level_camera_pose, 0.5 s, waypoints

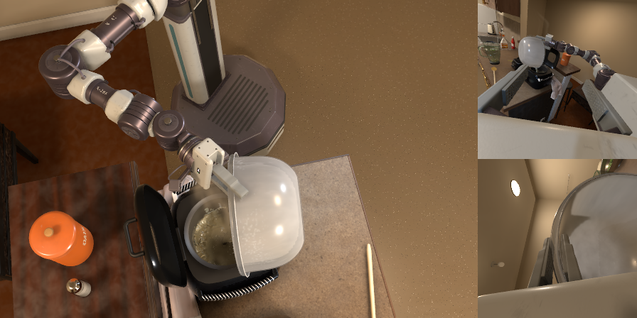R -35 1028 286, 71 -3 -70, -17 96 -22, 15. L 177 980 913, -57 7 -82, -82 -1 57, 104. Camera 2407, -4 94 34, 100 5 0
R491757321571497430483596478015 L544745478443507418418499557104

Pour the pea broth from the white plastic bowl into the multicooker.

R479756321563484424500598480000
